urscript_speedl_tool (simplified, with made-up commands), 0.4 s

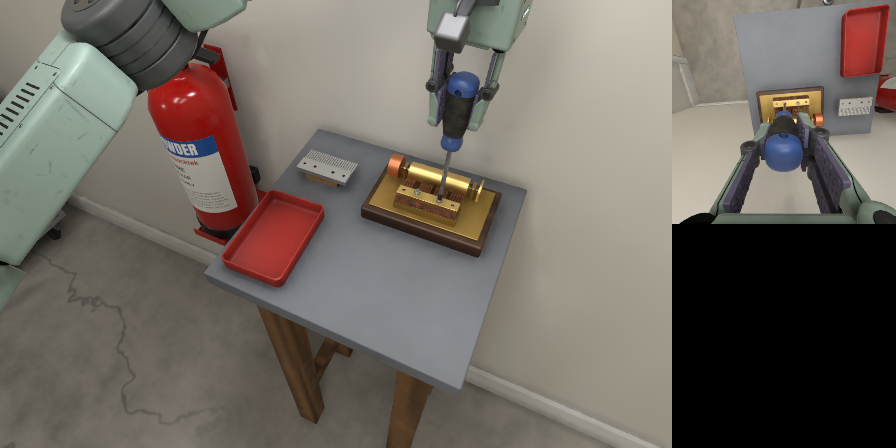R 126 325 424, 0 100 0, -85 0 53, 31. Base. Camera 547, -4 78 62, 100 5 0

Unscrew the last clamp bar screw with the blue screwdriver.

speedl(in_tool([0.001, 0.002, 0.000, 0.01, 0.01, -2.13]), a=5)
rq_move(209)
set_base([0.000, 0.000, 0.000])
